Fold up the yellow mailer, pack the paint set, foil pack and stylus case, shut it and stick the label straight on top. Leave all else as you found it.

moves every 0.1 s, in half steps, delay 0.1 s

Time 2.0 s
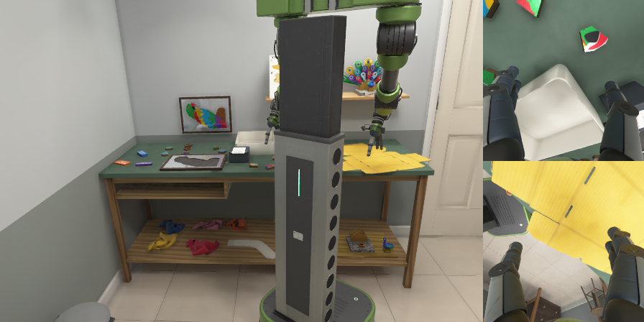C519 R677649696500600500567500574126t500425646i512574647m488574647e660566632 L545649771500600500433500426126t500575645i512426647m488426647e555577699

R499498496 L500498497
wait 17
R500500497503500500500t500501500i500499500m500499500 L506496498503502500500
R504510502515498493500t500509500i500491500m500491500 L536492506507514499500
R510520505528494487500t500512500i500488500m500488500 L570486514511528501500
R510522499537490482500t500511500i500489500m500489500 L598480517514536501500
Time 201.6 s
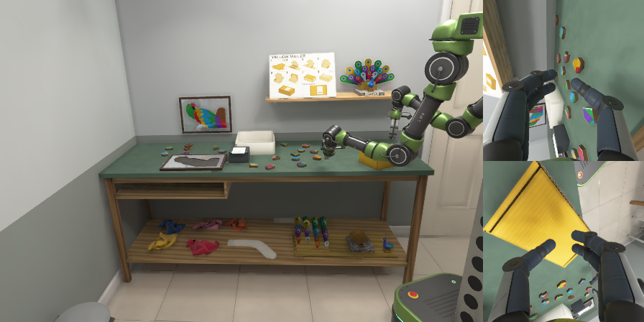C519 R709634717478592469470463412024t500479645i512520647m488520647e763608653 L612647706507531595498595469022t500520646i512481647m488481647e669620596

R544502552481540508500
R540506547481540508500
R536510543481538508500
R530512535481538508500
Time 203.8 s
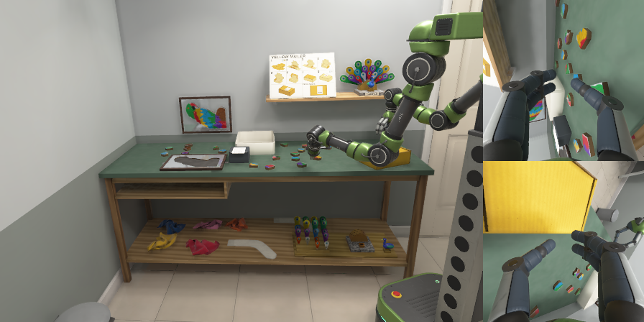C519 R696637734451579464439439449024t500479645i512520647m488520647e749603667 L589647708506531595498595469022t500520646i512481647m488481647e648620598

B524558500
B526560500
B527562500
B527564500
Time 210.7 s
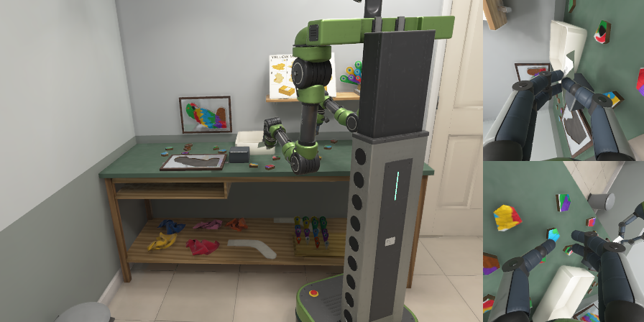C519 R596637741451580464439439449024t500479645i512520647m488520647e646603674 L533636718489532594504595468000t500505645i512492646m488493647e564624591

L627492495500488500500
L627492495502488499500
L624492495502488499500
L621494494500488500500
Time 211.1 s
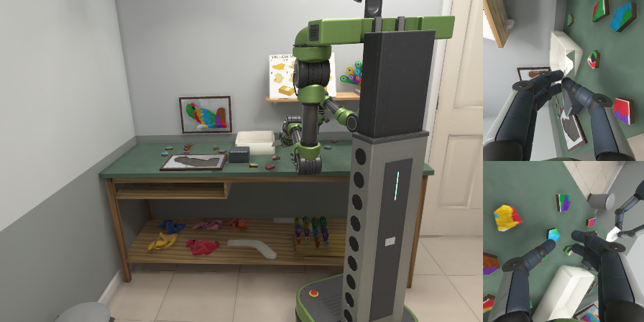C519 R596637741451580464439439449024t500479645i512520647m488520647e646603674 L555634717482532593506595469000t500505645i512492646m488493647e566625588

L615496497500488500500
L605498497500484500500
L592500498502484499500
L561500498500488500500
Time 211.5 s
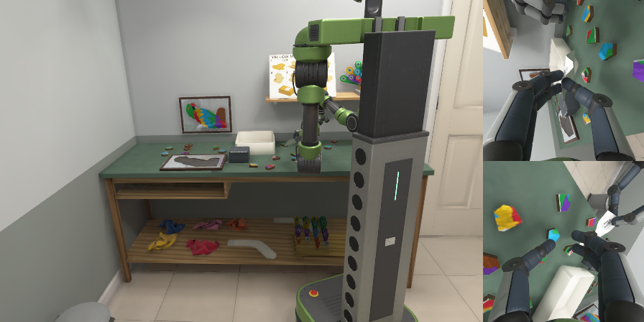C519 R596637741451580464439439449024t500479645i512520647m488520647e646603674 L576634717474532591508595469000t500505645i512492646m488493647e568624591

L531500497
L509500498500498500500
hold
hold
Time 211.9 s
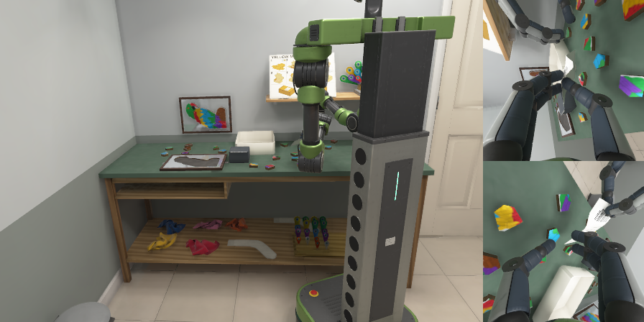C519 R596637741451579464439439449024t500479645i512520647m488520647e646603674 L583634717469532590510595470000t500505645i512492646m488493647e570624594

hold
hold
hold
L497498497
L496500498t500497499i500506497
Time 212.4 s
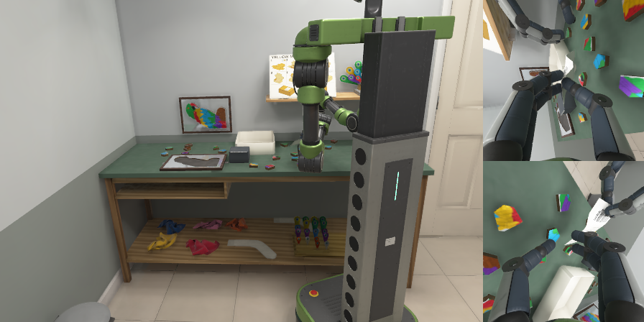C519 R596637741451579464439439449024t500479645i512520647m488520647e646603674 L583634717469532590510595470000t500505645i512492646m488493647e570624594

hold
hold
L500498497
hold
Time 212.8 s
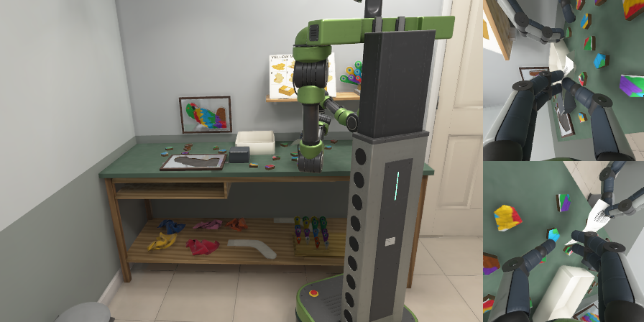C519 R596637741451580464439439449024t500479645i512520647m488520647e646603674 L583634717469532590510595470000t500506645i512492646m488493647e570624594

hold
B499499500
B497494500
B494486500
B490477500
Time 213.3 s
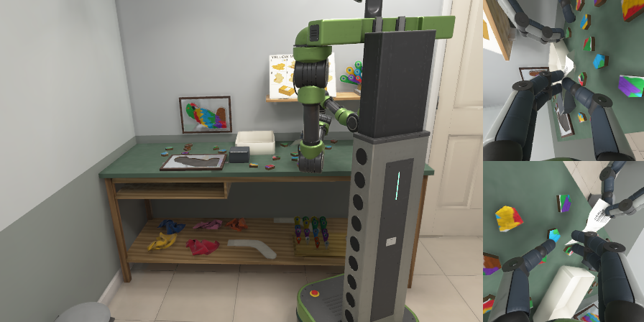C519 R597637740451580465439440449024t500479645i512520647m488520647e647603674 L584634717469532590510595470000t500506645i512492646m488493647e571624594

B487469500
B484463500
B482457500
B479452500
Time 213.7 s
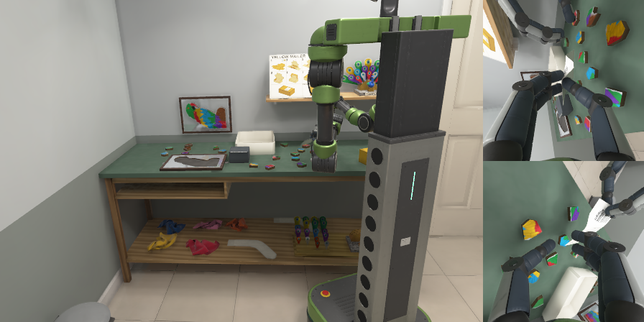C519 R613637739451580464439439449024t500479645i512520647m488520647e661603673 L600634715469532590510595470000t500506645i512492646m488493647e585624593

B477447500
B475443500
B474440500
B473438500
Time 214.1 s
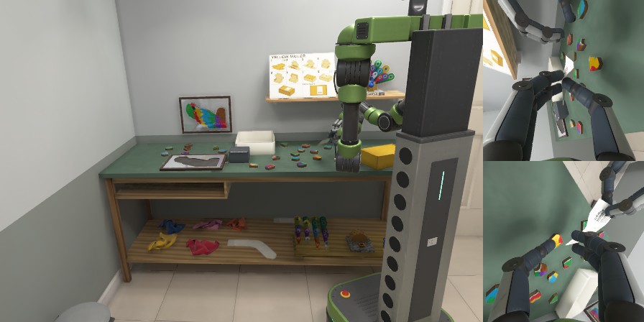C519 R639637737451580464439440449024t500479645i512520647m488520647e686603671 L626634713469532590510595470000t500506645i512492646m488493647e609624591

B473436500
B473436500
B473437500
B473439500
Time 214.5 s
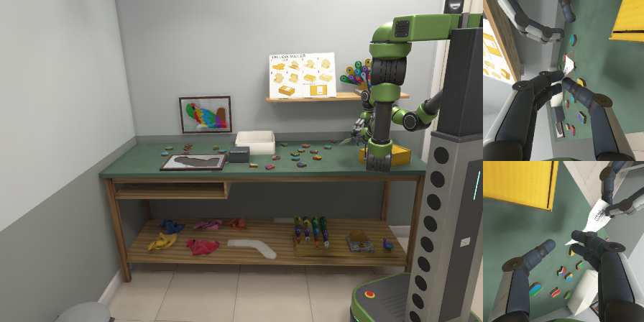C519 R674637734451579464439439449024t500479645i512520647m488520647e724603668 L661634711469532590510595470000t500506645i512492646m488493647e647624588

B474441500
B476444500
B478448500
B480454500
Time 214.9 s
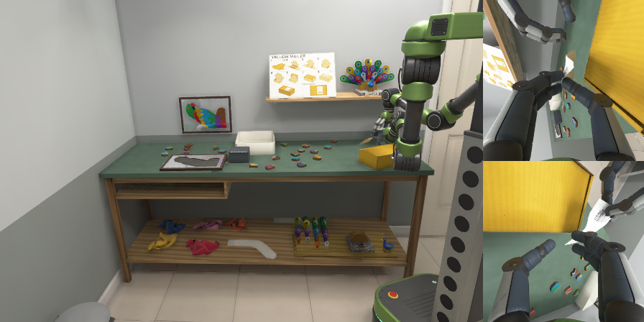C519 R698637732451579465439439449024t500479645i512520647m488520647e745603666 L685634709469531590510595470000t500506645i512492646m488493647e668624586

B482460500
B485466500
B488472500
B491480500
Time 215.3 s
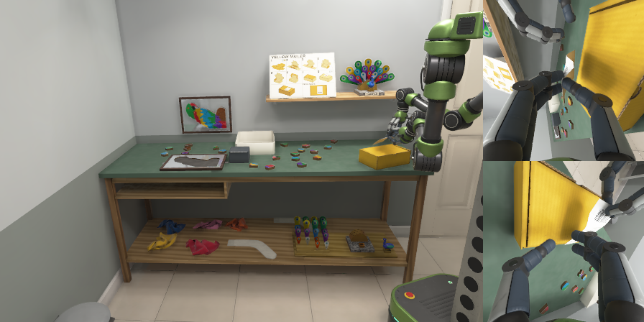C519 R717637731451579464439439449024t500479645i512520647m488520647e765603665 L703634707469531590510595470000t500506645i512492646m488493647e688624584

B495488500
hold
hold
hold
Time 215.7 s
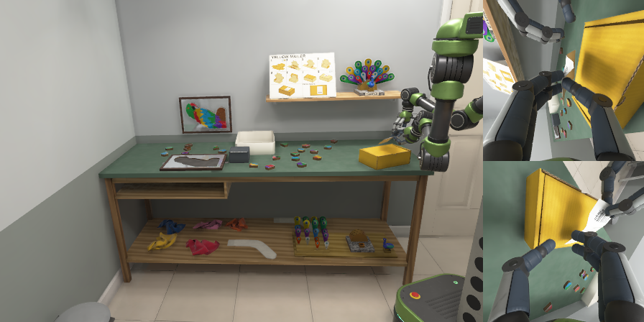C519 R721637730451579464439439449024t500479645i512520647m488520647e771603664 L708634707469531590510595470000t500506645i512492646m488493647e695624584

hold
hold
hold
hold
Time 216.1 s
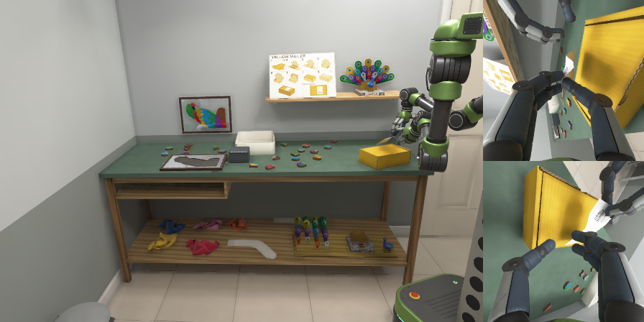C519 R721637730451580465439439449024t500479645i512520647m488520647e771603664 L707634707469532590510595470000t500506645i512492646m488493647e694624584

hold
hold
L500516500500498500500
R496500495 L503532503
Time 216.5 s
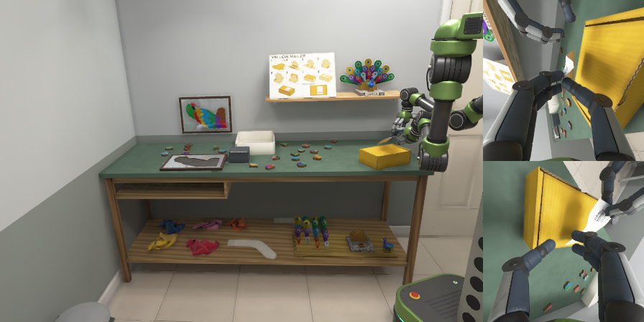C519 R721637730451580464439439449024t500479645i512520647m488520647e771603664 L708634707469532590510595470000t500506645i512492646m488493647e695624584

R475508489 L504544502501496502500
R449516483 L503544500498496501500
R431522477500498500500 L503542495492496499500
R425524477 L504536492485498494500
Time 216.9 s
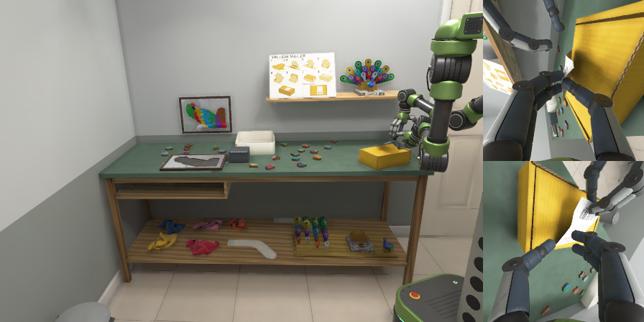C519 R716639729451579464439439449024t500479645i512520647m488520647e769603664 L708641707467532589510595470000t500506645i512492646m488493647e695624584

R428524477 L504528489484500493500
R435522479 L504520489485500494500
R446516483
R459512485
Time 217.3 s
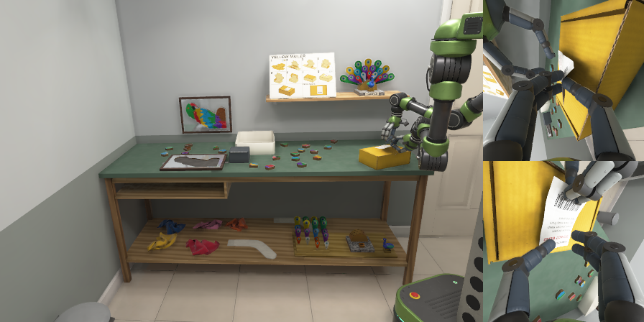C519 R703643725451579464439439448024t500479645i512520647m488520647e764601663 L709647706468541585514591462000t500506645i512492646m488493647e695624585

R477508491
R490502495 L500500497499500498500
R497500497
R500498497500498500500
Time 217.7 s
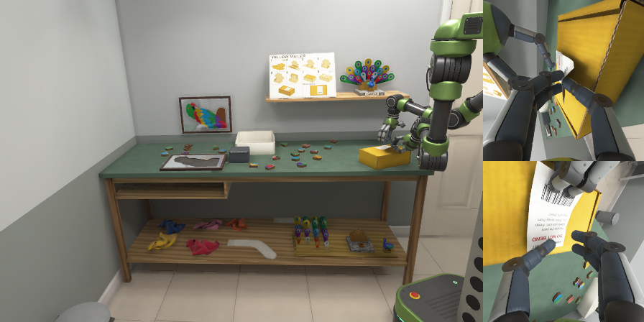C519 R699644724451580464439439448024t500479645i512520647m488520647e761600662 L709647706468542585514591460000t500506645i512492646m488493647e695624585

hold
hold
hold
hold
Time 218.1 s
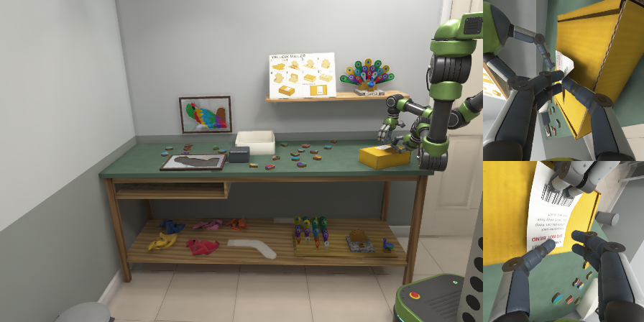C519 R699644724452579463440439448024t500479645i512520647m488520647e761600662 L709647706468542585514591460000t500506645i512492646m488493647e695624586

hold
L502498499
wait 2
L503494497500502500500
L503490497500504500500
L503488497500508500500
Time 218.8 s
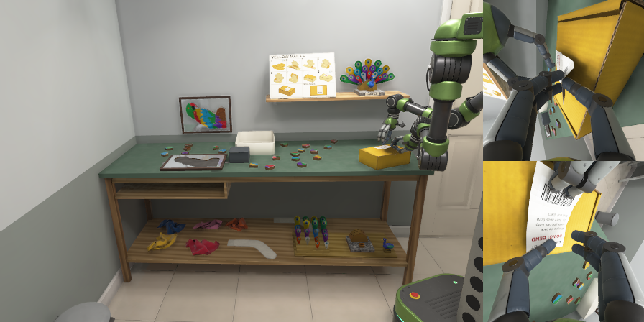C519 R699644724452579463440439448024t500479645i512520647m488520647e761600662 L709647706468542585514591460000t500506645i512492646m488493647e695624586

L502492496501510502500
L500496497501512502500
L502502499500510500500
L502506499
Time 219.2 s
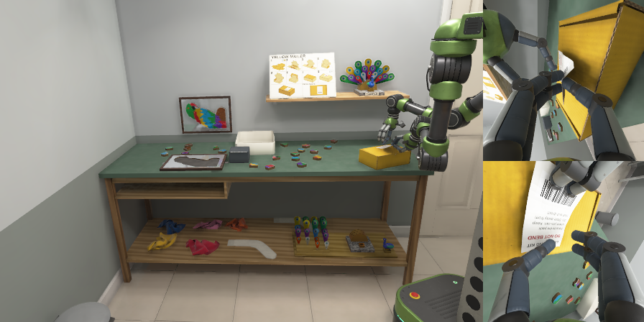C519 R699644724452579463440439448024t500479645i512520647m488520647e761600662 L709646705473542586512591459000t500506645i512492646m488493647e695624584

L502508499500504500500
hold
hold
L500500497
